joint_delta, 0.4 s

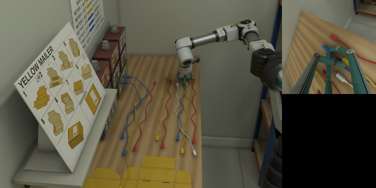R joints 96 113 -99 110 -129 94 112, 206 -735 11, -25 -57 -79, 32 72 -62, 32, tips 0 53 154, 7 1 198, -7 1 198. Torso joints 258. Base. Camera 891 946 1038, -20 -82 -53, -97 25 -3

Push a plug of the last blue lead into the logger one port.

R499511533512507521478502t500500500i486502496m514501496 B500500500
